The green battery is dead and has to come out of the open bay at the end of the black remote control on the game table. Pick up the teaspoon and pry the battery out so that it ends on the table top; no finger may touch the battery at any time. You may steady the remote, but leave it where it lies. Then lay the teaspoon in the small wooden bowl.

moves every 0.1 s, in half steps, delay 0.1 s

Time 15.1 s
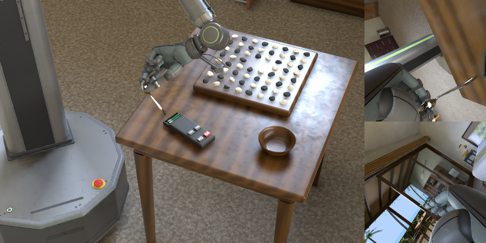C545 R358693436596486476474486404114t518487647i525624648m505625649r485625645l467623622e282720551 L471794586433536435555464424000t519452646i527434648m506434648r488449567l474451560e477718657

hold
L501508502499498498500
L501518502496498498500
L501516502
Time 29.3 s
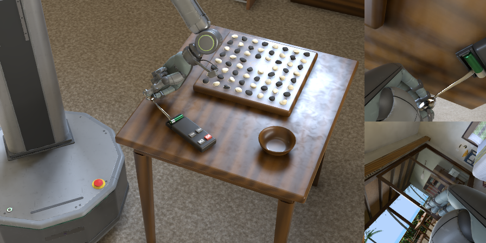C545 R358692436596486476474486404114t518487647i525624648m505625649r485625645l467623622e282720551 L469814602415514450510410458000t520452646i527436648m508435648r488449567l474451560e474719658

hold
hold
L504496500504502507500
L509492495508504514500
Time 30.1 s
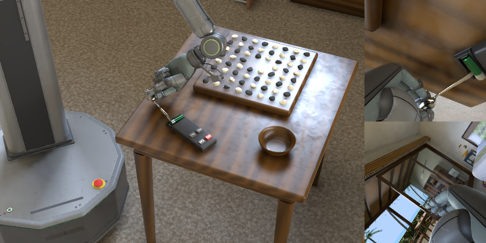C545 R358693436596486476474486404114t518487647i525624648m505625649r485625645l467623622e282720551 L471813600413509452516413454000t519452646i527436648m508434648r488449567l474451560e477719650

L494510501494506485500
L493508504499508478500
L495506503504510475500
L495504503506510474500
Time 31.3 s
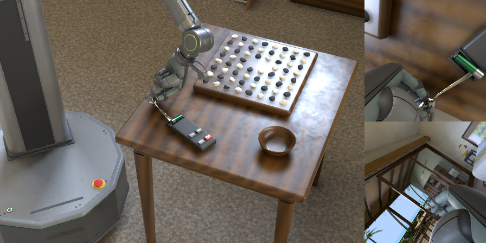C545 R358693436596486476474486404114t518487647i525624648m505625649r485625645l467623622e282720551 L470818601416543468477417449000t520451646i527436648m508434648r488449567l474451560e467721662

L496504500507508473500
L494504501509508472500t505473487
L495506503509508472500
L494506501509508472500
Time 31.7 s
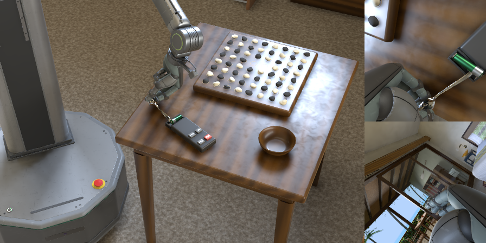C545 R358693436596486476474486404114t518487647i525624648m505625649r485625645l467623622e282720551 L470819602422558475461424447000t519451646i527436648m508434648r488449567l474451560e461722664

L494508501508506470500
L494508501508506470500
hold
L497502502503502489500
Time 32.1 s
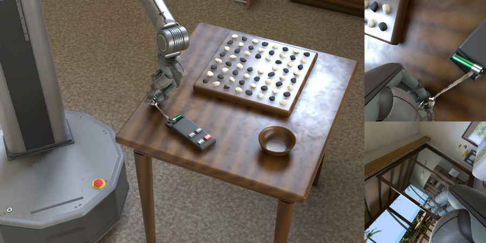C545 R358693436596486476474486404114t518487647i525624648m505625649r485625645l467623622e282720551 L469821602433572481446435446000t519451646i527436648m508434648r488449567l474451560e453724664

hold
L498500501
hold
hold
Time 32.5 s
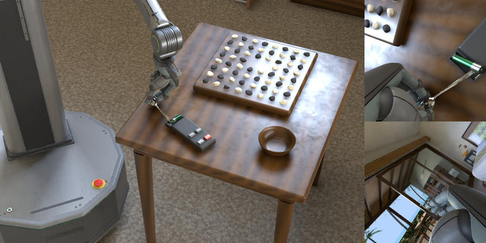C545 R358693436596486476474486404114t518487647i525624648m505625649r485625645l467623622e282720551 L469822602436575483443439446000t519451646i527436648m508434648r488449567l474451560e450724664

L498494497499494503500
L495490491498488504500
L493484488498482504500
L492484486496480505500
L495484487496480505500
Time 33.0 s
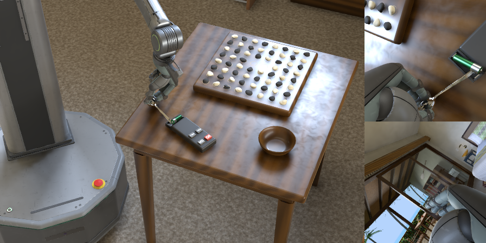C545 R358693436596486476474486404114t518487647i525624648m505625649r485625645l467623622e282720551 L469820601436574478446437443000t519451646i527435648m508435648r488449567l474451560e450724665

L497488488496482505500
L500488488495484503500
L502490487495486503500
L502492492497490502500
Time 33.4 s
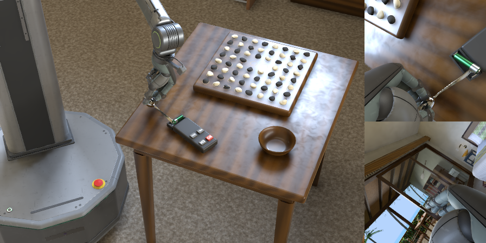C545 R358693436596486476474486404114t518487647i525624648m505625649r485625645l467623622e282720551 L468818598437572470454435439000t520451646i527435648m508435647r488449567l474451560e451724666

hold
hold
hold
Lt503474487m499510495
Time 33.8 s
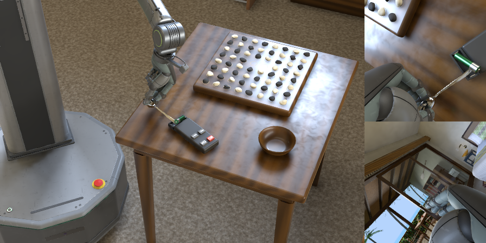C545 R358693436596486476474486404114t518487647i525624648m505625649r485625645l467623622e282720551 L468817597438571466458434438000t520451646i527435648m508435647r488449567l474451560e452723667

hold
hold
L501500502
hold
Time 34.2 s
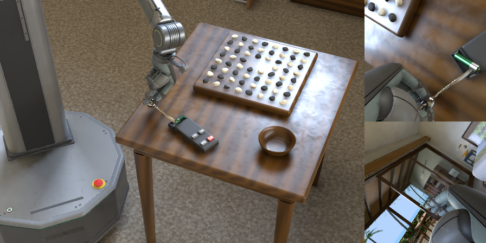C545 R358693436596486476474486404114t518487647i525624648m505625649r485625645l467623622e282720551 L468817597438571466458434438000t520451645i527435648m508435647r488449567l474451560e452723667

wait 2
L501494502492496502500
L504492502485494506500
L504490502482494505500
L504490500486494503500
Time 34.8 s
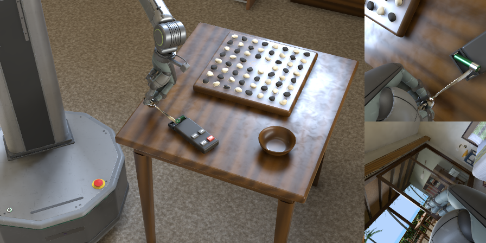C545 R358693436596486476474486404114t518487647i525624648m505625649r485625645l467623622e282720551 L469817597438569463459431440000t520451645i527435648m508435647r488449567l474451560e452723668

L505492497489494502500
L509494495493496500500
L511498496495498499500
L513498495
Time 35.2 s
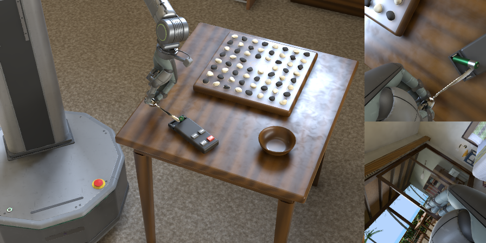C545 R358693436596486476474486404114t518487647i525624648m505625649r485625645l467623622e282720551 L470815596438565456462426444000t520451645i527435648m508435647r488449567l474451560e454722671

L512500497496498498500
L512500497495498499500
L511500498
L511500498496496500500
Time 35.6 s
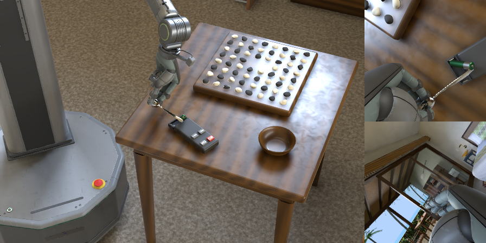C545 R358693436596486476474486404114t518487647i525624648m505625649r485625645l467623622e282720551 L472816595439565454462425445000t520451645i527435648m508435647r488449567l474451560e455721671

L510498501
L510498506497496499500
L511498507497496502500
L509498508t502474488m499510496
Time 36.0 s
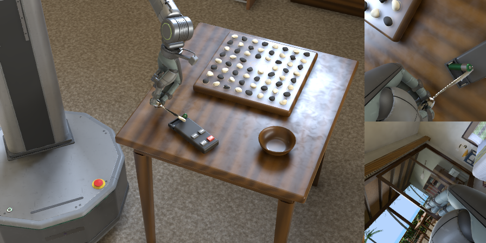C545 R358693436596486476474486404114t518487647i525624648m505625649r485625645l467623622e282720551 L474816594440564452463424446000t520451645i527435648m508435647r488449567l474451560e456721672

L509498508498496501500
L506498510
L507498512
L507498512500498500500
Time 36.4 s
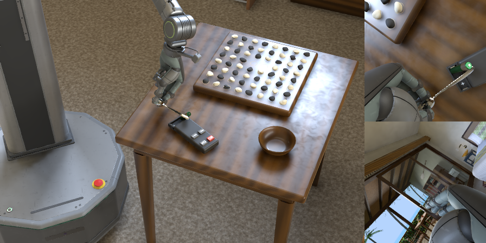C545 R358693436596486476474486404114t518487647i525624648m505625649r485625645l467623622e282720551 L476815596440563450465423446000t519451646i527435648m508435648r488449567l474451560e458720673

L507498512
L508498514
L508498514
L508498514
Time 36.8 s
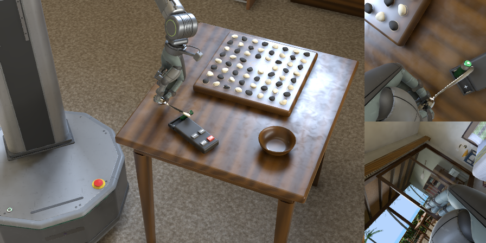C545 R358693436596486476474486404114t518487647i525624648m505625649r485625645l467623622e282720551 L477815598441563449465423446000t519451646i527435648m508435648r488449567l474451560e459719675

L505496513
L505496513
L505494513
L505494513
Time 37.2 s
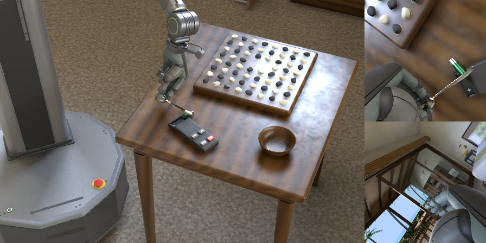C545 R358693436596486476474486404114t518487647i525624648m505625649r485625645l467623622e282720551 L478815600441563449466423446000t519451646i527435648m508435648r488449567l474451560e460718676

L503490510
L500486507501504502500
L497482506
L496482505501506502500
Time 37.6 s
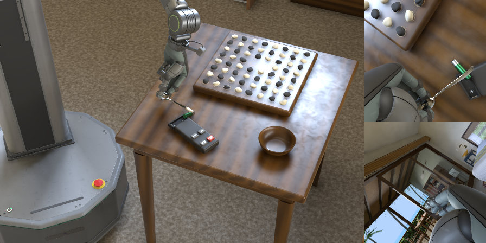C545 R358693436596486476474486404114t518487647i525624648m505625649r485625645l467623622e282720551 L479814601440563450465423446000t519451646i527435648m508435648r488449567l474451560e461717678

hold
hold
L498496501
hold
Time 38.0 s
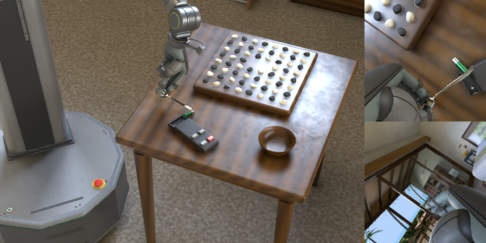C545 R358693436596486476474486404114t518487647i525624648m505625649r485625645l467623622e282720551 L478812602439562452465424446000t519451646i527435648m508435648r488449567l474451560e461717679

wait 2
L492498498499504505500
L483498494498508508500
L479502491498508508500
L476506491499506505500
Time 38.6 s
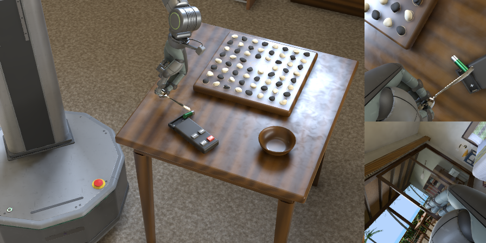C545 R358693436596486476474486404114t518487647i525624648m505625649r485625645l467623622e282720551 L477811601436561453465422447000t519451646i527435648m508435648r488449567l474451560e461717678

L479512491
L483516494499502503500
L490520499
L498522504
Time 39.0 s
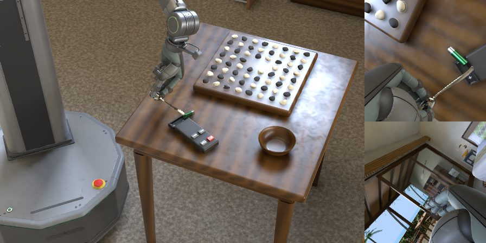C545 R358693436596486476474486404114t518487647i525624648m505625649r485625645l467623622e282720551 L473813600433559454466421449000t519451646i527435648m508435648r488449567l474451560e460718676

L506518510
L513512515
L518506520
L519504521501500497500
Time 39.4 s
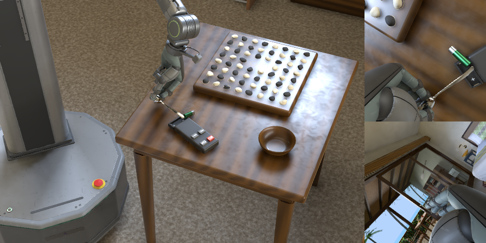C545 R358693436596486476474486404114t518487647i525624648m505625649r485625645l467623622e282720551 L474816601433558454467421449000t519451646i527435648m508435648r488449567l474451560e460719674

L520502523508502493500
L519500521516504488500
L516500521520506486500
L515502519517506486500
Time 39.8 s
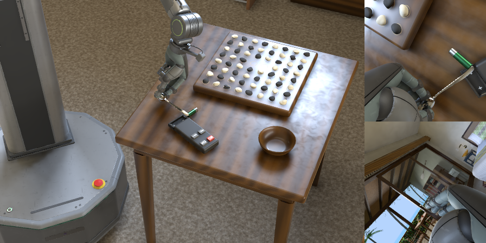C545 R358693436596486476474486404114t518487647i525624648m505625649r485625645l467623622e282720551 L477817605434562457464424446000t519451646i527435648m508435648r488449567l474451560e462718675

L509500516506502494500
L504494511495498503500
L501488509485496511500
L500484507480494514500
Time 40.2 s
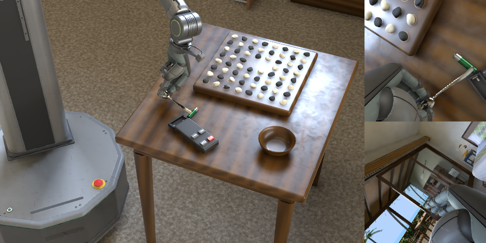C545 R358693436596486476474486404114t518487647i525624648m505625649r485625645l467623622e282720551 L479818607436567462460429443000t519451646i527435648m508435648r488449567l474451560e461718675

L497478506484496512500
L496474505
L495470503
L494470501
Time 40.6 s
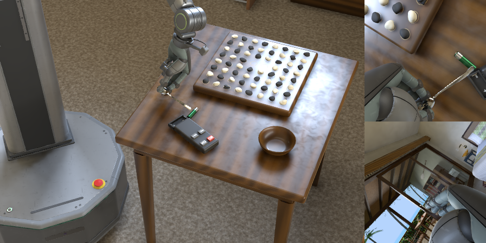C545 R358692436596486476474486404114t518487647i525624648m505625649r485625645l467623622e282720551 L479814608433559454466421449000t519451646i527435648m508435648r488449567l474451560e464715680

hold
L497488502
hold
hold
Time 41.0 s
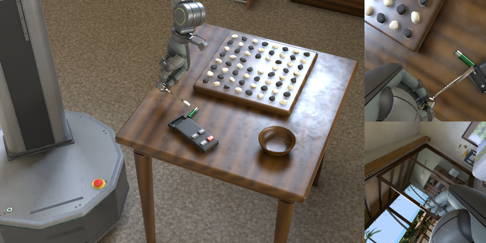C545 R358693436596486476474486404114t518487647i525624648m505625649r485625645l467623622e282720551 L478811608433559454466421449000t519451646i527435648m508435648r488449567l474451560e464714682

hold
L533478493501502486500
L565458485503504473500
L592444479504508463500
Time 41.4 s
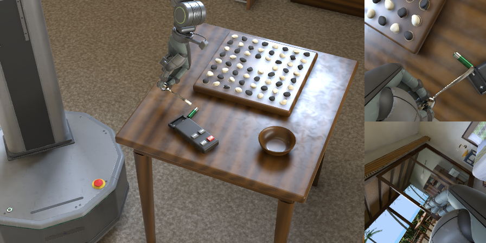C545 R358693436596486476474486404114t518487647i525624648m505625649r485625645l467623622e282720551 L481809607435561455463423449000t519451646i527435648m508435648r488449567l474451560e464714682

L596446479505510460500
L599466476506510458500
L600486473506512458500
L602500469505512456500
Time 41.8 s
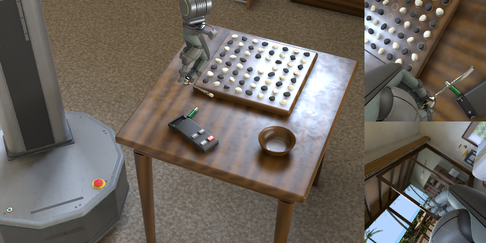C545 R358693436596486476474486404114t518487647i525624648m505625649r485625645l467623622e282720551 L498802604449576460443435449000t519451646i527435648m508435648r488449567l474451560e471711683

L602504469503514457500
L600504466503516457500
L599502464503516457500
L596498459505518456500t501474488
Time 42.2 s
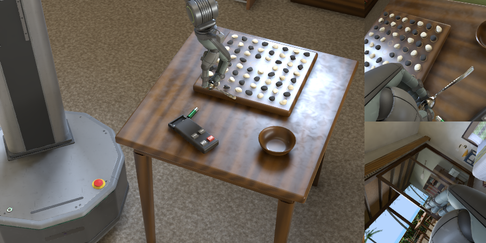C545 R358693436596486476474486404114t518487647i525624648m505625649r485625645l467623622e282720551 L516803598465587466425452454000t519451646i527435648m508435648r488449567l474451560e474713676

L593498458506518458500
L589498454504520459500
L587502450504522459500
L582504446505524460500
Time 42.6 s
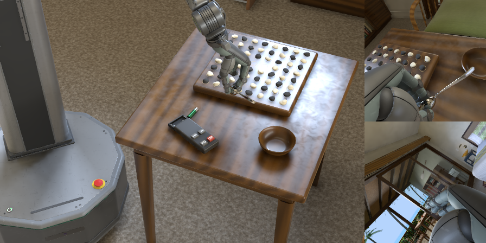C545 R358693436596486476474486404114t518487647i525624648m505625649r485625645l467623622e282720551 L534803591484594471411473462000t519451646i527435648m508435648r488449567l474451560e477715668

L577506445505526460500
L572502440506526462500
L566498439506526462500
L563488436507528464500
